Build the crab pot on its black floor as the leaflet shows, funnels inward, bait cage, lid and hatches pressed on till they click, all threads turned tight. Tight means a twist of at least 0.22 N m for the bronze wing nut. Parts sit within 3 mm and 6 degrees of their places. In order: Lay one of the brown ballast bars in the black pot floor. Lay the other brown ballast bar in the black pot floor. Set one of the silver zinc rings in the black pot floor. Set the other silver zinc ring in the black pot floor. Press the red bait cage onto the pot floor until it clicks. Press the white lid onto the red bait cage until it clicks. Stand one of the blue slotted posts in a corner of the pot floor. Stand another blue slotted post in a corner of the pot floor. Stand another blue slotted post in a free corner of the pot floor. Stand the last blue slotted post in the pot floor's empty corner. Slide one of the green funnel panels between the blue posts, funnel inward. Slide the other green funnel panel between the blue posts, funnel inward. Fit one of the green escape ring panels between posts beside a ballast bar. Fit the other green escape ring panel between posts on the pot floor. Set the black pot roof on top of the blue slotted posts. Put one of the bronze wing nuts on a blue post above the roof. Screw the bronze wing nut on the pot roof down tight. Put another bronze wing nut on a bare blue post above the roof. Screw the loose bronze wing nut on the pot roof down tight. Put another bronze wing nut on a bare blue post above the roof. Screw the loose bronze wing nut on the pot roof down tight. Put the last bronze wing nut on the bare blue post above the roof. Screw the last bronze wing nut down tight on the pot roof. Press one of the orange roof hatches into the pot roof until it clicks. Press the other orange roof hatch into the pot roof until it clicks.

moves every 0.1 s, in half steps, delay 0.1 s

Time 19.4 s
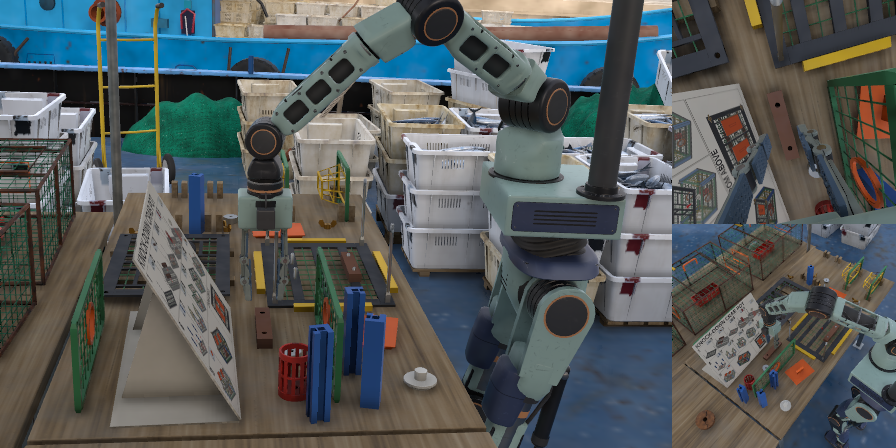C518 R473650612501600501599499512044e540523614

R500500500
hold
R500510500
R500528500
R499548501
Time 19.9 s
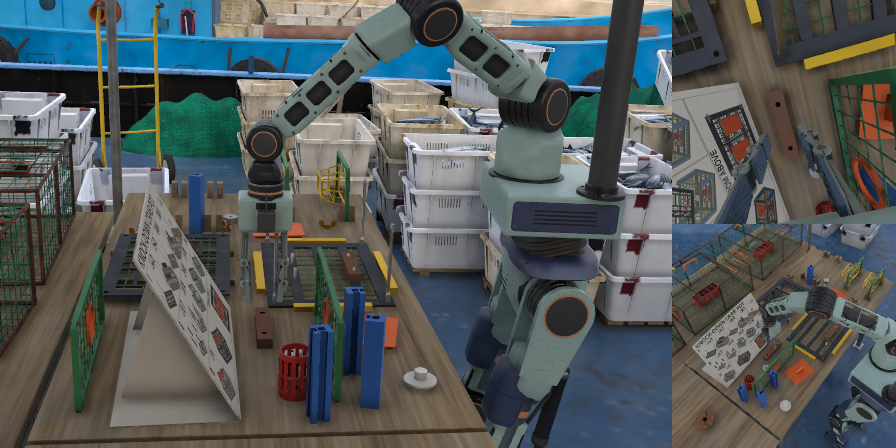C518 R473651612500600500599500512044e540523614

R499558501
R500554500
R501542499
R500526500500500500460
R499512501500500500460
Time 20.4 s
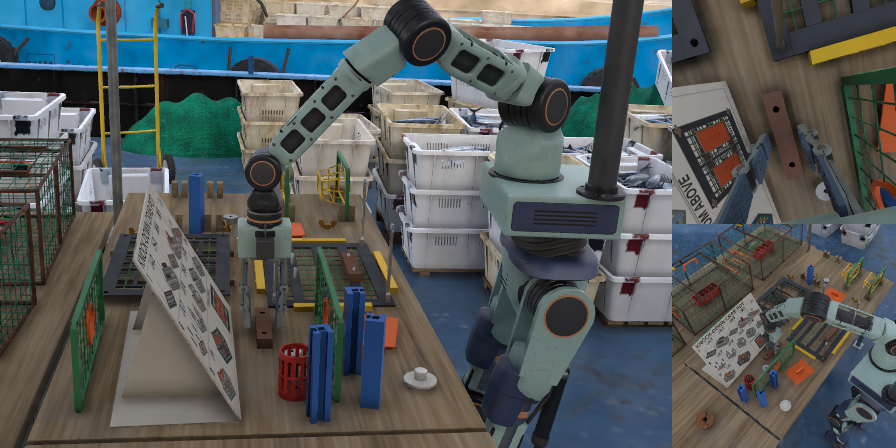C518 R473664612500600500599500512044e535532613

R500504500500500500460
R500500500499500501467
hold
hold
hold
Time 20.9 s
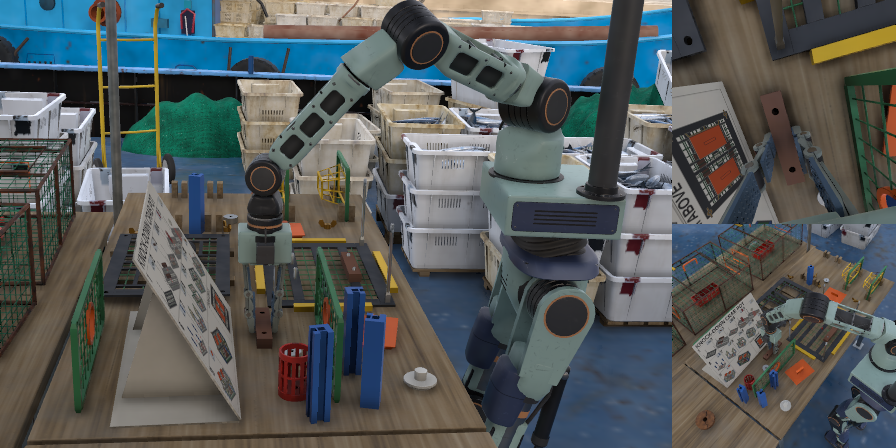C518 R473666612500600500599500512027e534533613

hold
R496480504
R490460513
R473442536500498500500
R459434558
